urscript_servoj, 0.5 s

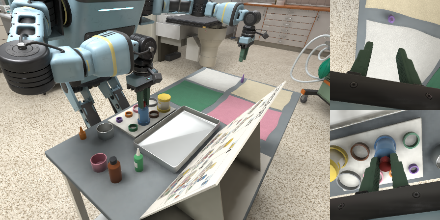R joints 99 34 -87 120 75 -92 86, 396 -109 101, -1 0 -100, -1 -100 0, 19. L joints 107 69 -86 70 89 -84 1, 514 576 135, 0 0 -100, -1 -100 0, 40. Torso joints 411. Base. Camera 837 -552 472, -51 67 -54, 78 62 3
servoj([1.7323, 0.5888, -1.5167, 2.0866, 1.3096, -1.5977, 1.4973]) # right
rq_move(212) # right
servoj([1.8730, 1.2065, -1.5072, 1.2268, 1.5473, -1.4722, 0.0136]) # left
rq_move(162) # left
set_torso([0.411])
set_base([0.000, 0.000, 0.0000])

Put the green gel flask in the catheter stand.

servoj([1.7422, 0.5890, -1.5054, 2.0929, 1.3250, -1.6097, 1.5010]) # right
rq_move(176) # right
